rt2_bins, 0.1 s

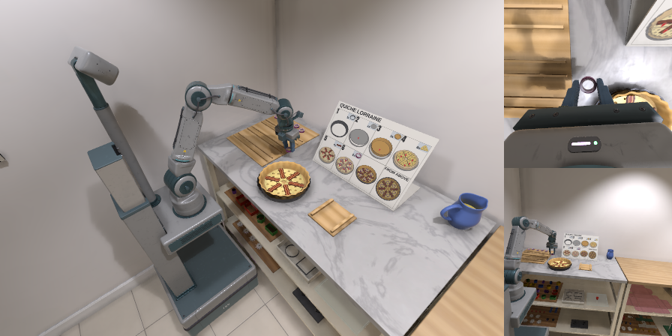R 568 -154 75, 16 2 -99, 8 -100 0, 32. Base. Camera -109 -882 820, 40 64 -65, 80 -60 -10

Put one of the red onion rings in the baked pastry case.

0 111 122 128 128 128 126 187 128 128 128
